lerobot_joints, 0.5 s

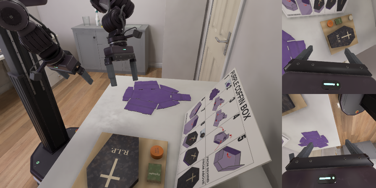R joints 94 36 -130 98 -25 17 57, 454 -61 1028, -6 53 -85, -99 -13 0, 110. L joints 53 13 -54 61 -59 -39 -77, 638 5 1038, 35 -25 -90, -8 -97 24, 110. Torso joints 945. Base. Camera 974 -426 1320, -45 72 -54, 85 52 -2
{"right_j1.pos": 94.1, "right_j2.pos": 35.7, "right_j3.pos": -130.4, "right_j4.pos": 98.0, "right_j5.pos": -25.4, "right_j6.pos": 16.7, "right_j7.pos": 56.7, "right_grip.pos": 100, "left_j1.pos": 53.2, "left_j2.pos": 12.5, "left_j3.pos": -54.1, "left_j4.pos": 61.1, "left_j5.pos": -59.0, "left_j6.pos": -39.2, "left_j7.pos": -77.1, "left_grip.pos": 100, "t1.pos": 945.0, "forward.pos": 0.0, "left.pos": 0.0, "turn_left.pos": 0.0}

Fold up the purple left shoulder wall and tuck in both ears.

{"right_j1.pos": 94.2, "right_j2.pos": 35.7, "right_j3.pos": -130.3, "right_j4.pos": 98.1, "right_j5.pos": -25.5, "right_j6.pos": 16.7, "right_j7.pos": 56.8, "right_grip.pos": 100, "left_j1.pos": 67.1, "left_j2.pos": 13.7, "left_j3.pos": -76.5, "left_j4.pos": 52.2, "left_j5.pos": -69.8, "left_j6.pos": -19.1, "left_j7.pos": -90.7, "left_grip.pos": 100, "t1.pos": 944.1, "forward.pos": 0.0, "left.pos": 0.0, "turn_left.pos": 0.0}
